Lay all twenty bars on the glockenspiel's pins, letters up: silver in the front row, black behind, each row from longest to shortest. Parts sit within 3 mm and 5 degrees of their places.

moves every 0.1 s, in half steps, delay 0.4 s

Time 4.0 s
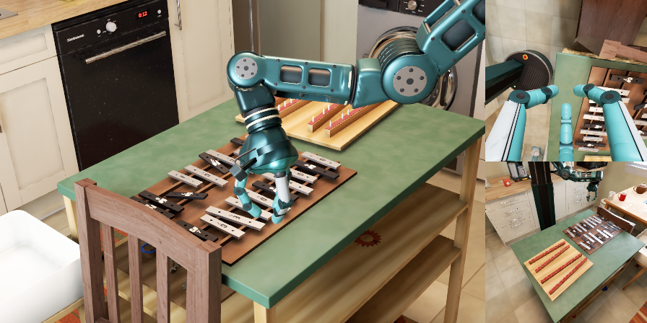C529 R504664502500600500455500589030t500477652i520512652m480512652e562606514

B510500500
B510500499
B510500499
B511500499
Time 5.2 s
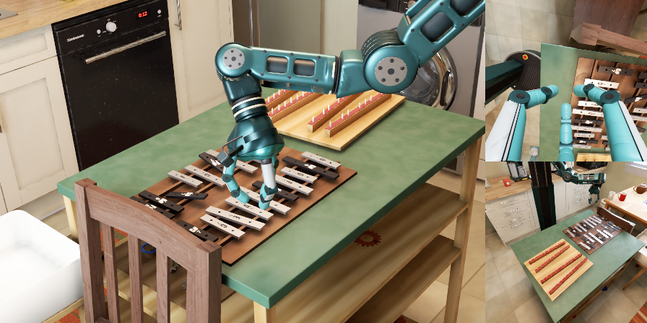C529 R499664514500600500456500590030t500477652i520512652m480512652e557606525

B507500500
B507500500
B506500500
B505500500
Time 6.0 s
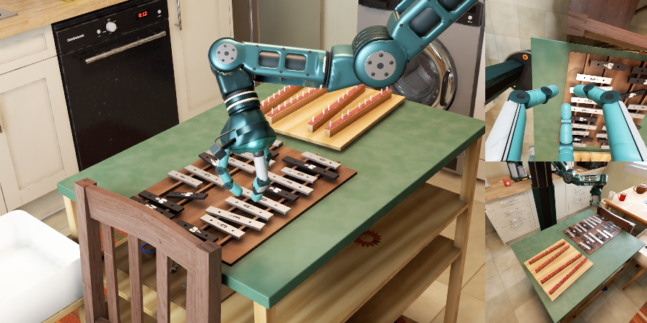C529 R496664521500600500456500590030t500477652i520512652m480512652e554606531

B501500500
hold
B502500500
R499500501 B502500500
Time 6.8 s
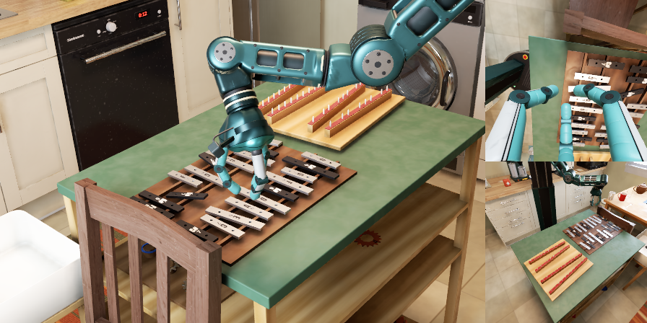C529 R495664522500600500456500590030t500477652i520512652m480512652e553606533

B505500500
B505500500
B505500500
B505500500
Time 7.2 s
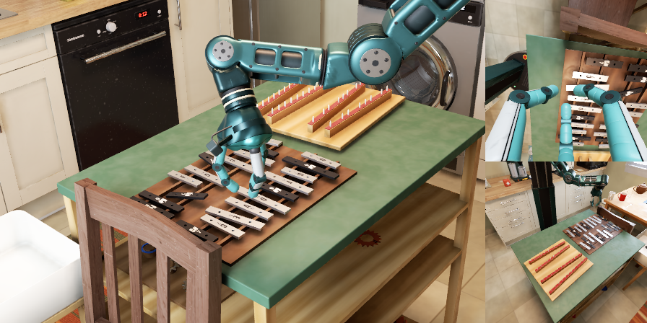C529 R494664524500600500456500590030t500477652i520512652m480512652e552605534

B505500499
B505500499
B505500500
B505500500
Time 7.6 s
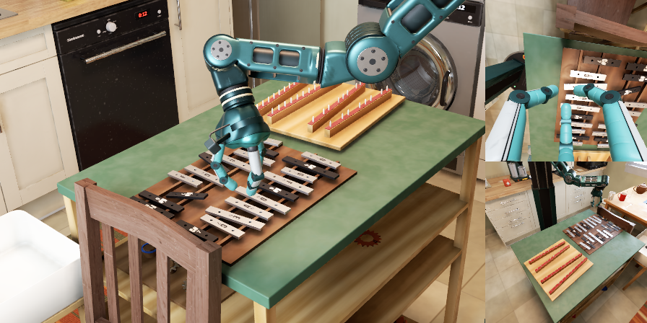C529 R493664526500600500456500590030t500477652i520512652m480512652e551605536

B504500500
B504500500
hold
B502500500
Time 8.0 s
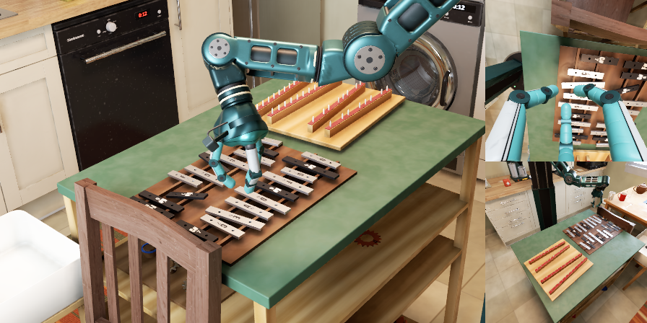C529 R492664528500600500456500590030t500477652i520512652m480512652e550605538

B502500500
hold
hold
hold
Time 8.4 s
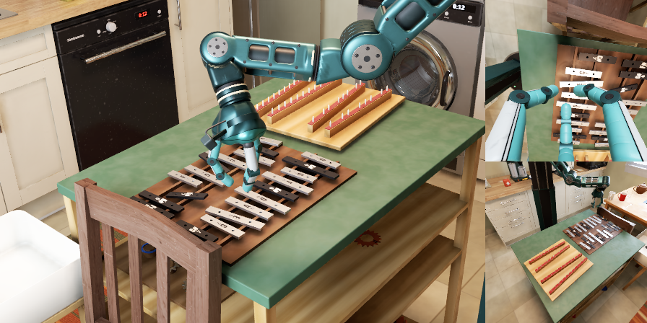C529 R492664530500600500456500590030t500477652i520512652m480512652e550605540

hold
R496498499500510506500
R492494500498522511500
R502482510495532514500
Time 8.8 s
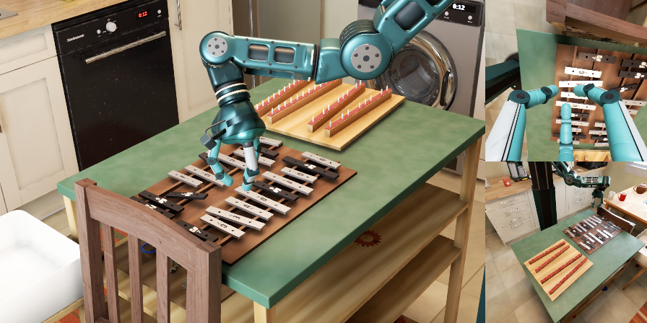C529 R491664530500600500456500590030t500477652i520512652m480512652e549605540

R515472525492538515500
R529474542484552521500
R534482555473566530500
R530496554465572536500
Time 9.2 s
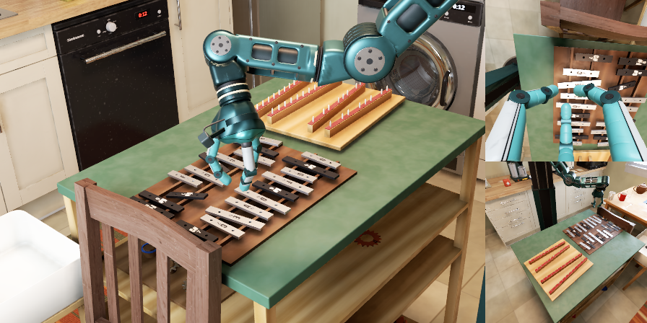C529 R490663530496600500463499593030t500477652i520512652m480512652e552608541

R522506544460572542500
R516510533460572545500
R510510525460574545500
R507508522461576543500
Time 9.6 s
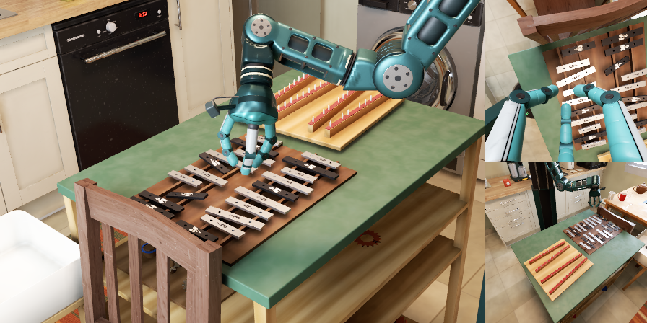C529 R494658538479597492501508600030t500477652i520512652m480512652e569619545

R508504526462576542500
R510502533468576536500
R511504539472576526500
R509502541477570517500
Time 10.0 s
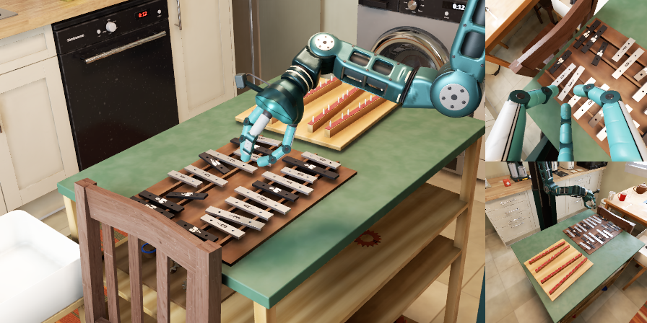C529 R497659545444582486543543579030t500477652i520512652m480512652e596627540

R508500539481562509500
R509500532483552501500
R513502525484544494500
R518498522485540489500
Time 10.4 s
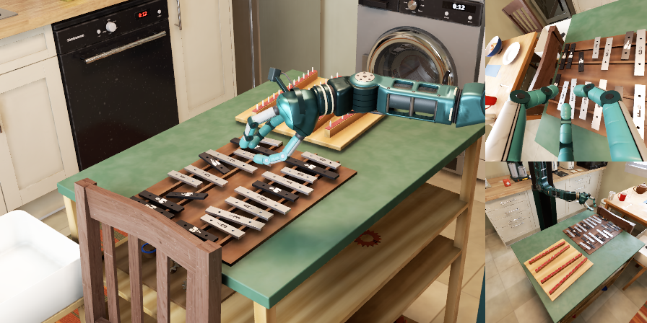C529 R498658552422563505560572534030t500477652i520512652m480512652e615627532

R524496521484538485500
R525498523478536480500
R523498526473534476500
R515500525472528475500
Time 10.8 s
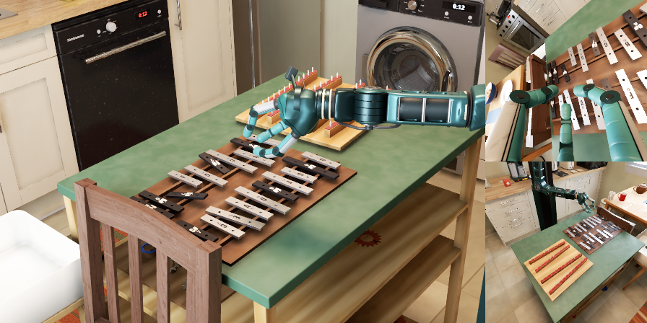C529 R500658560428564527566575498030t500477652i520512652m480512652e618627533

R510502522475522474500
R508506515479512478500
R505508507485506484500
hold
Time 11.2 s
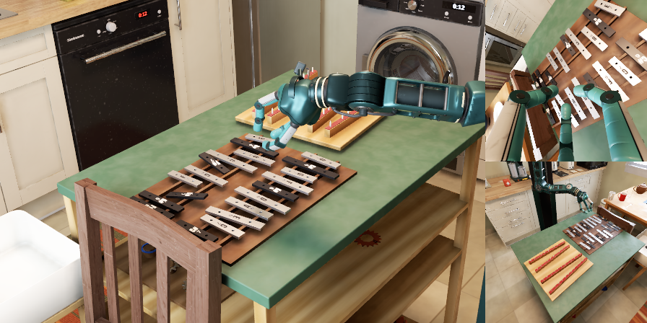C529 R505658564443575533570566472030t500477652i520512652m480512652e615627535

R501500501497502497500
hold
R499500501500500500500
hold
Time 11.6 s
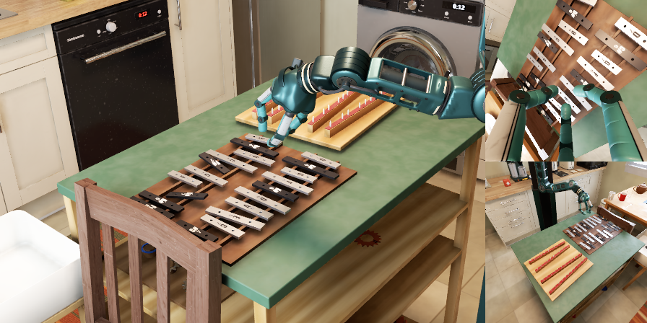C529 R508659568462589524575545452030t500477652i520512652m480512652e608628535

R500510500e500510500
R500524500e500524500
R501540499e501536499
R500550500e503540500
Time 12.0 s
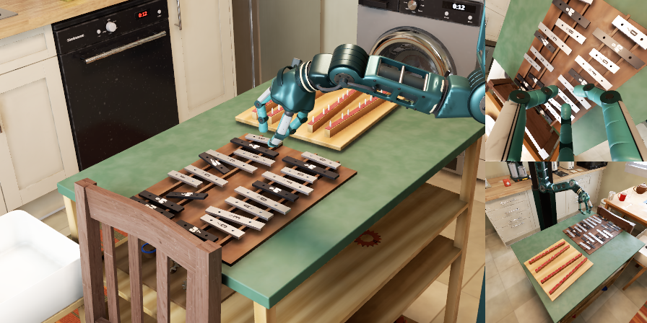C529 R508660568463590524575544451030t500477652i520512652m480512652e607628535

R500548500e503542500
R500544500e500542500
R500540500e500542500
R500540500e500540500
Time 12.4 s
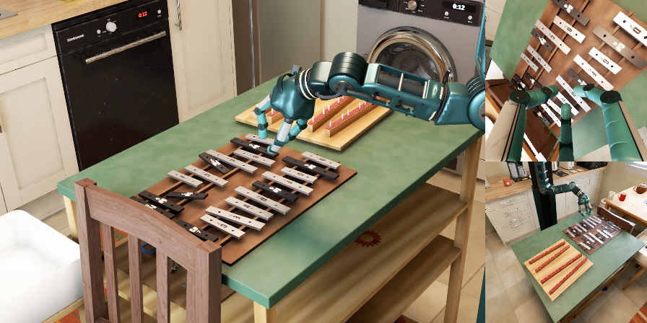C529 R508663568463590524576544451030t500477652i520512652m480512652e607632535

R500536500e500540500
R500526500e497540500
R500512500e497524500
hold
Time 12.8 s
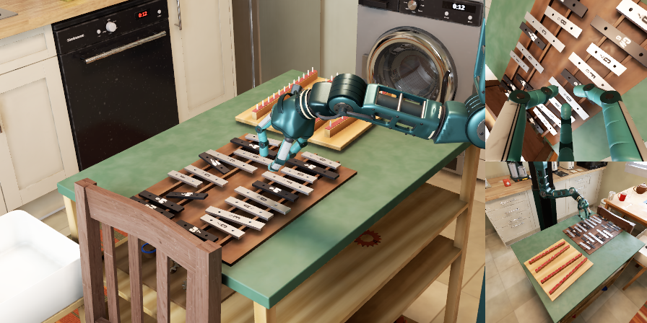C529 R508674568463590524576544451030t500477652i520512652m480512652e607641535

hold
hold
hold
R499510501
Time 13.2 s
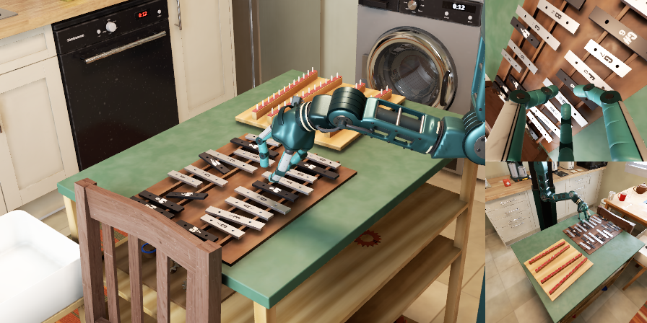C529 R508680568463590524575544451030t500477652i520512652m480512652e607649535

R497518503
R497520503
R499522504
R500522503500502500500
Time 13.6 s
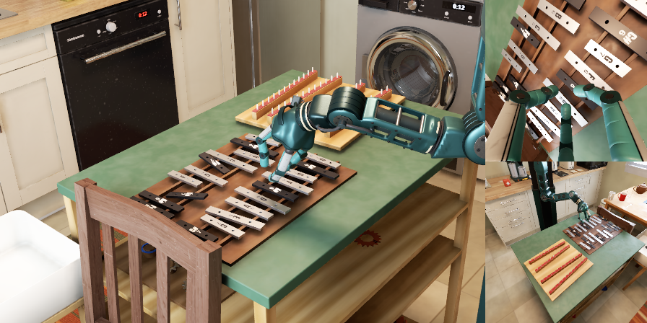C529 R508681568463590524575544451030t500477652i520512652m480512652e607649535

R500522500
R499520499
R500520500
R500518500
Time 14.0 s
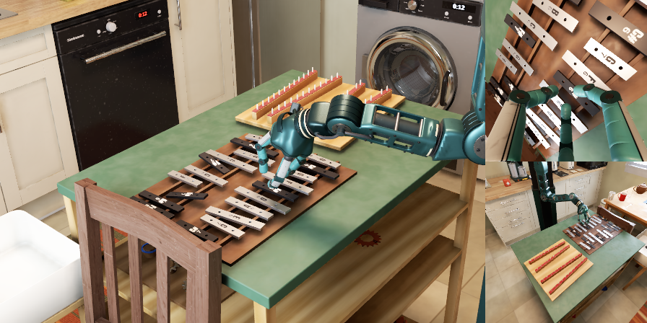C529 R508685569463590524575544451030t500477652i520512652m480512652e607649535

R500514500
hold
R500502500
hold
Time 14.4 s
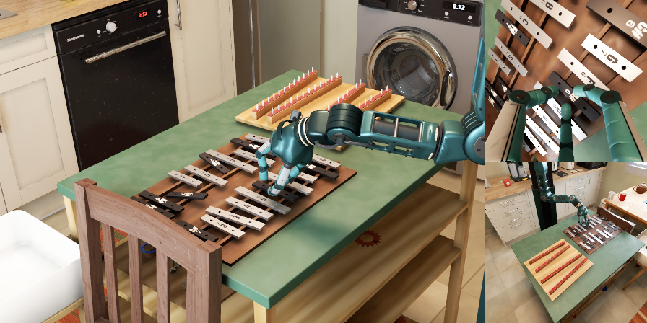C529 R508690569464590524575544450030t500477652i520512652m480512652e607649535

hold
Rt500505500i496498500m504498500
hold
Rt500505500i496497500m504497500
Rt500505500i495497500m505497500
Rt500505500i495497500
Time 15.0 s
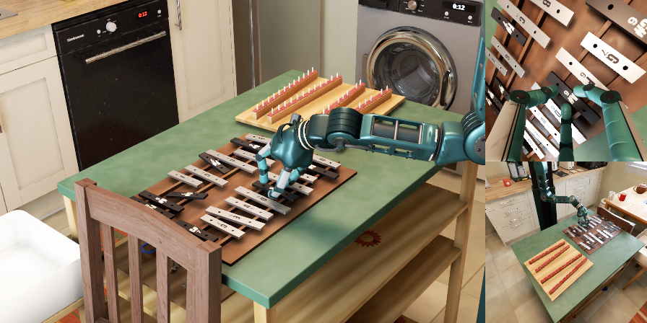C529 R508691569464590524575544451030t500477652i520512652m480512652e607649535

Rt500505500i500500499m500500499
Rt500505500i501500499m500500499
Rt500505500
Rt500505500
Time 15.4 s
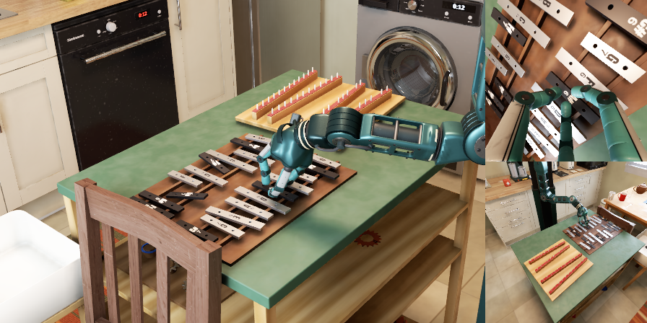C529 R508691569463590524575544451019t500484652i516509653m484509653e607649535

Rt500505500
Rt500505500
Rt500503497i494496497m506496497
Rt500503497i493496497m507496497
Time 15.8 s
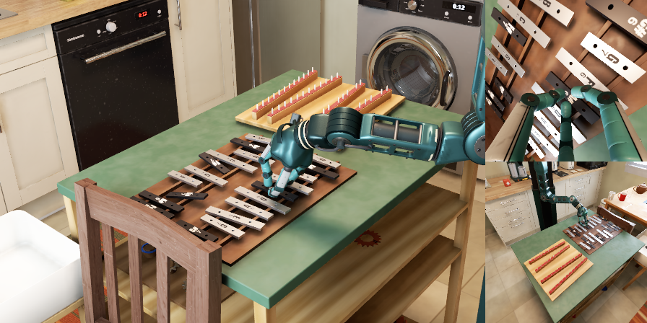C529 R508691569463590524575544451015t500490652i516509652m484509652e607649535

Rt500503498i492495497m508495497
Rt500503499i492496497m508496497
Rt500503499i491495496m509495496
Rt500503498i490494495m510494495
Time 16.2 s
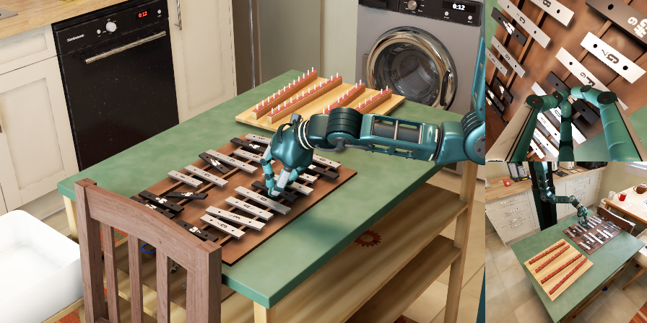C529 R508691569463590524575544451009t500495651i515509652m486508652e607649535

Rt500503498i489494494m511494494
Rt500503499i488493494m512493494
Rt500503499i487492493m513493493
Ri486492492m514492492
Rt500503498i485491491m515491491
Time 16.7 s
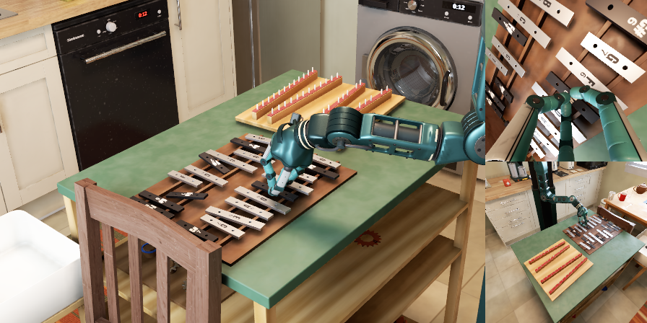C529 R508691569463590524575544451005t500500648i514508652m486508652e607649535

Rt500503498i484491491m516491491
Rt500504497i483490490m517490490
Ri482489489m518490489
Rt500503497i481489488m519489488
Rt500503498i480488487m520488487
Ri479488487m521488487
Rt500502499i478487486m522487486
Rt500502499i477487485m523487485
Rt500502498i476486484m524486484
Rt500502498i475486483m524486483
Rt500501499
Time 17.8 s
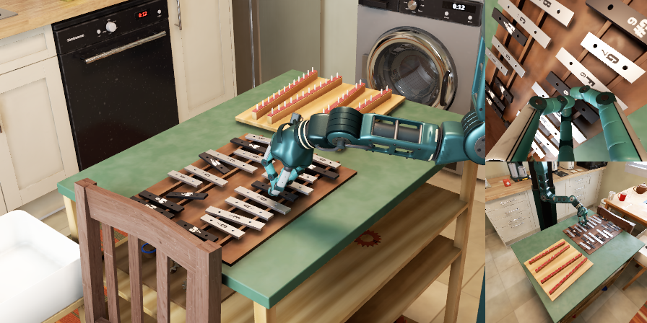C529 R508691569463590524575544451010t500507644i514508652m486508652e607649535

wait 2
R500484503503502506500
R502462507505504512500
R505436518509506519500
R515424535514512523500
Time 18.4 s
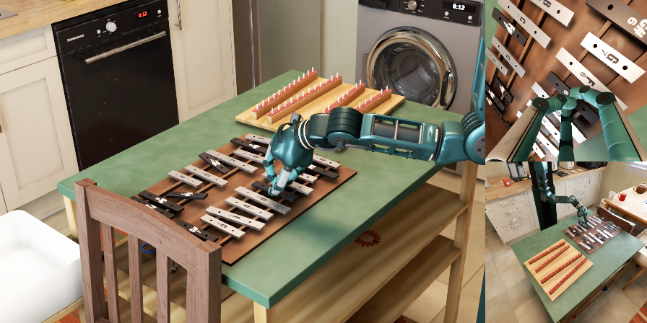C529 R508691569463590524575544451011t500510642i514508652m486508652e607649535

R530432562520518526500
R544448591524522524500
R548466611527522521500
R546482617526518518500
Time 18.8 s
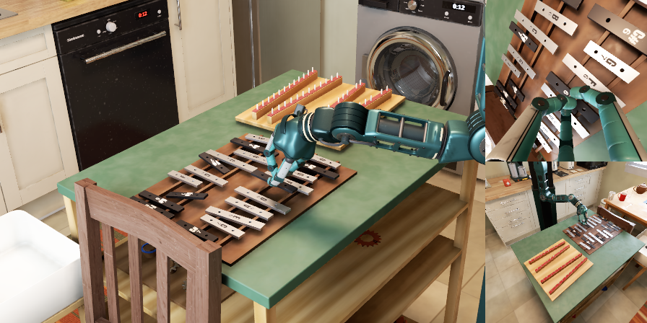C529 R508683571457586528570552450011t500510642i514508652m486508652e610649535

R546492614525510514500
R547494607522504512500
R549496592516498509500
R551496581512492505500
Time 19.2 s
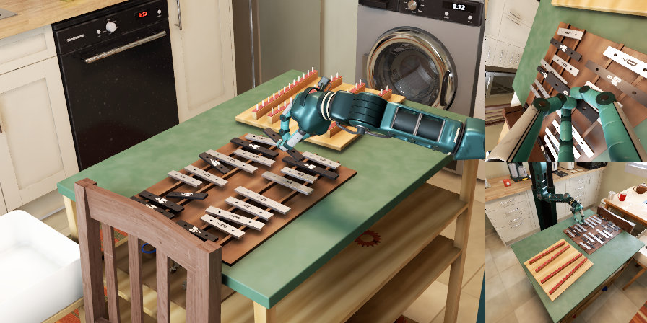C529 R516671589449571548552570451011t500510642i514508652m486508652e617648532

R552494577506488500500
R553496575501486496500
R555504579495484488500
R558506590493484481500
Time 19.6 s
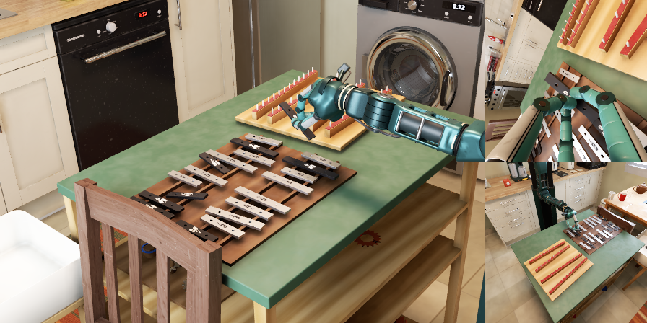C529 R526669612444558559543581461011t500510642i514508652m486508652e616648528

R562510599487486475500
R565512601482488473500
R563512597479490470500
R556512591477494471500
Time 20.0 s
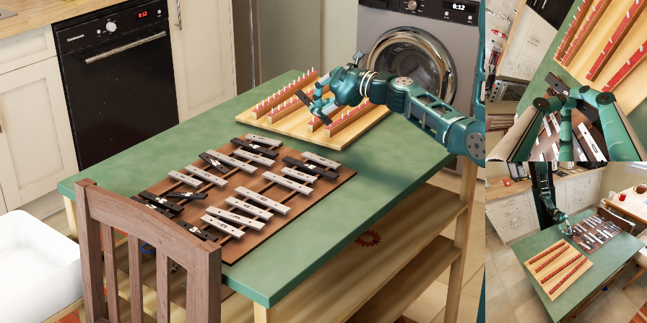C529 R536669627440558555548581467011t500510642i514508652m486508652e608649532

R544512580479498476500
R535512566482500481500
R525516547485502484500
R517520529487502488500
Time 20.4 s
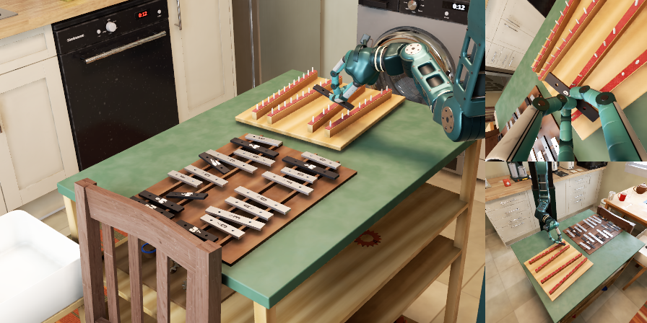C529 R551672650448576540567565464011t500510642i514508652m486508652e604646556

R509518514491500492500
R504508504
hold
hold
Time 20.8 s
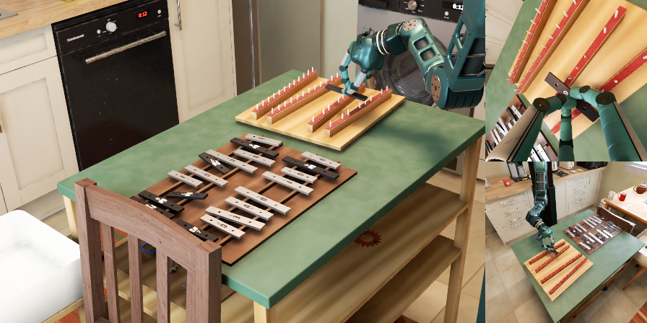C529 R560676664460587528576548456011t500510642i514508652m486508652e603639575

hold
R499502501497506497500
R499504501497512494500
R499506501498510496500
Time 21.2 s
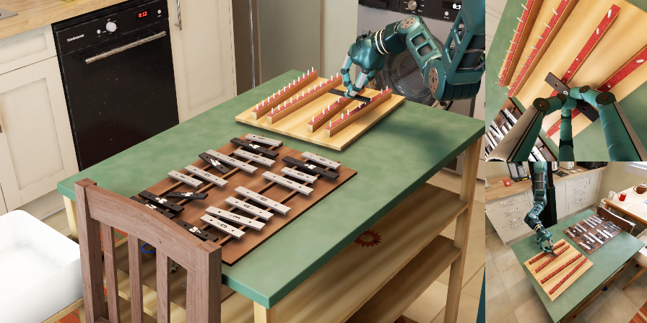C529 R561678666463590524578544454011t500510642i514508652m486508652e603637578

R500510500
R501510499
R501510499
R500510500
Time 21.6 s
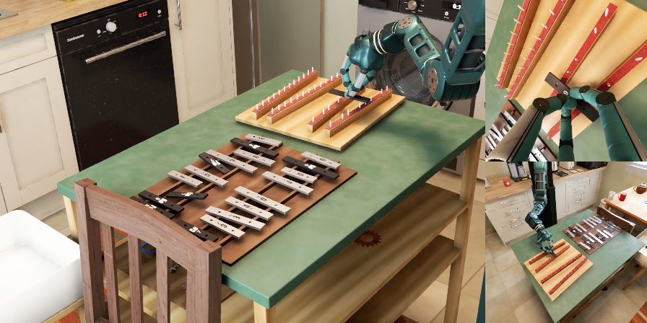C529 R561679666466591525576542451011t500510642i514508652m486508652e602637578

R500512500
R500514500
R500514500
R500508500
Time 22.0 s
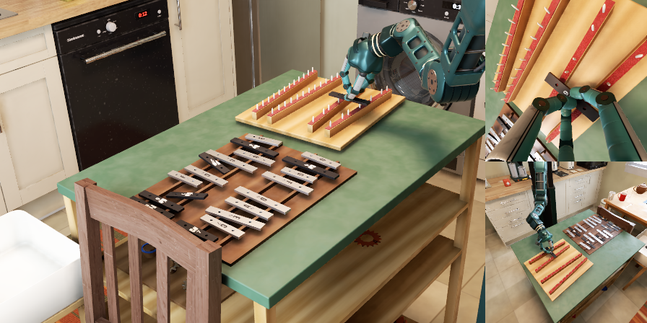C529 R561681666467591525576541449011t500510642i514508652m486508652e602638577

hold
hold
hold
Rt500495503i482490489m518490489
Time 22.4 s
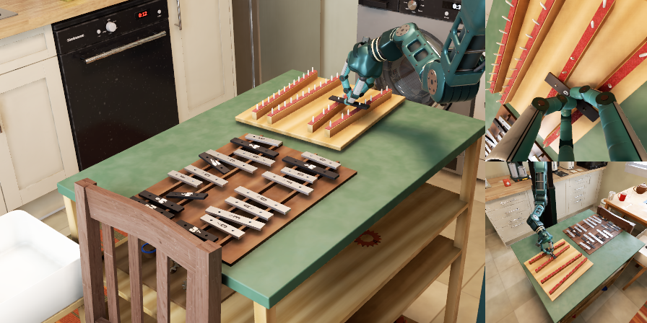C529 R561684666467591525576541449011t500510642i514508652m486508652e602638577

Rt500481508i495497497m504497497
Rt500472509i505503500m495503500
Rt500473508i507504501m493504501
Rt500483504i508504501m492505501
Rt500493501i504502501m496502501
hold
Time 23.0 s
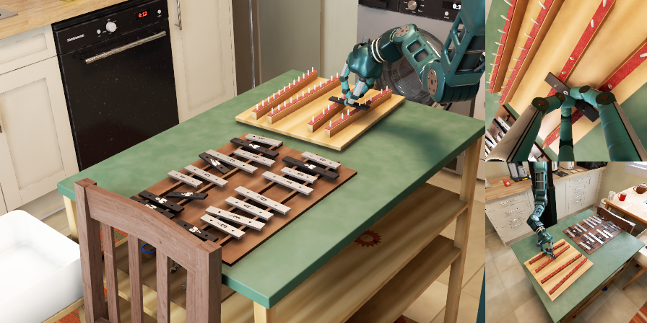C529 R561684666467591525576541449007t500504645i514508652m486508652e602638577

hold
Rt500499500
R499498499
R493484502506500505500
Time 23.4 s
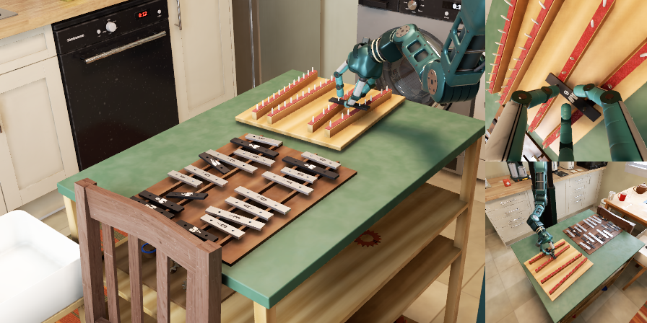C529 R561684666467591525576541449030t500477653i521512653m479512653e602638577

R484470499513500512500
R468462479519498520500
R448462453521498527500
R431476427519498530500
R420492409517498529500
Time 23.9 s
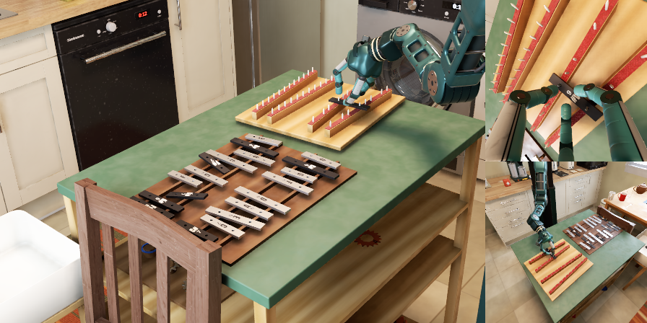C529 R560682667465589528574545450031t500477653i521512653m480512653e602638577

R411502401516500528500
R407504403511502526500
R406504404510504522500
R407502406508504518500
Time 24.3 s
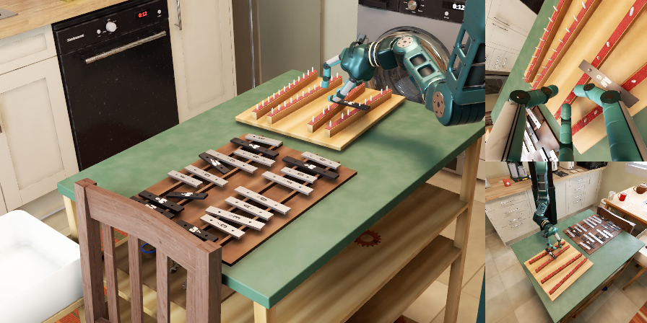C529 R548675655448576539565564459031t500476653i521512653m480512653e602644564

R407502406505506512500
R406500410503508506500
R408500414500508497500
R411498420498506493500
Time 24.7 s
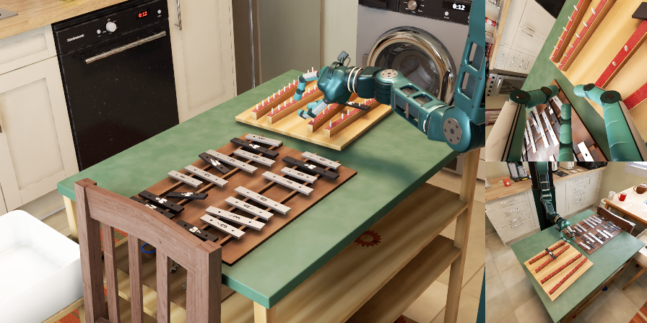C529 R527675635437563546552578464031t500476653i521512653m480512653e603648545

R413496424495504490500
R415500424489502488500
R414500422486500485500
R414500422485498484500
